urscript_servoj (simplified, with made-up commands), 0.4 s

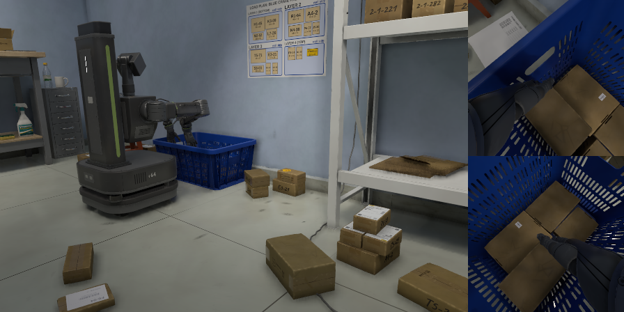R joints 89 4 -107 78 -97 62 -13, 538 114 230, 15 71 -68, 15 -70 -70, 31, tips 58 74 73, 28 114 89, 4 122 93, -18 114 89, -39 96 78. L joints 100 52 -122 98 -88 51 -50, 543 213 229, 10 -72 -68, -19 -69 70, 30, tips 57 -74 72, 27 -113 88, 5 -121 93, -18 -115 89, -39 -94 80. Torso joints 52. Base. Camera -997 -1664 673, 73 65 -22, 66 -75 -3
right: servoj([1.5569, 0.0690, -1.8629, 1.3589, -1.6994, 1.0815, -0.2318])
right: rq_move(156)
right: set_thumb([0.058, 0.074, 0.073])
right: set_index([0.028, 0.114, 0.089])
right: set_middle([0.004, 0.122, 0.093])
right: set_ring([-0.018, 0.114, 0.089])
right: set_little([-0.039, 0.096, 0.078])
left: servoj([1.7516, 0.9031, -2.1253, 1.7049, -1.5332, 0.8872, -0.8748])
left: rq_move(159)
left: set_thumb([0.057, -0.074, 0.072])
left: set_index([0.027, -0.113, 0.088])
left: set_middle([0.005, -0.121, 0.093])
left: set_ring([-0.018, -0.115, 0.089])
left: set_little([-0.039, -0.094, 0.080])
set_torso([0.052])
set_base([0.000, 0.000, 0.0000])

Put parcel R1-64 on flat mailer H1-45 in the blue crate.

right: servoj([1.7029, 0.2205, -1.7774, 1.5471, -1.6009, 1.1955, -0.2640])
right: rq_move(157)
right: set_thumb([0.058, 0.074, 0.072])
right: set_index([0.027, 0.114, 0.089])
left: servoj([1.9277, 0.8953, -2.0766, 1.8247, -1.4608, 1.0465, -0.7549])
left: rq_move(158)
left: set_middle([0.005, -0.122, 0.093])
left: set_little([-0.039, -0.096, 0.078])
set_base([0.000, 0.000, 0.0002])
